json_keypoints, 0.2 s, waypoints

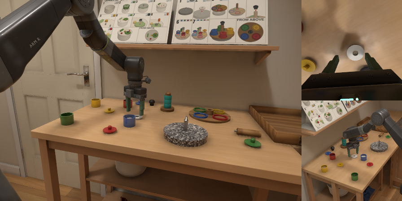R 705 147 896, 0 0 -100, 0 -100 0, 77. Base. Camera 100 -427 1168, 76 60 -25, 62 -78 3
{"arm": {"points": [704.8, 146.5, 1015.7, 704.6, 195.7, 896.0, 704.6, 98.6, 895.5]}, "base": [0.0, 0.0, 0.000]}

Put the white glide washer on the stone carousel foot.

{"arm": {"points": [709.6, 134.2, 1002.8, 709.3, 183.2, 883.0, 709.6, 86.1, 882.6]}}
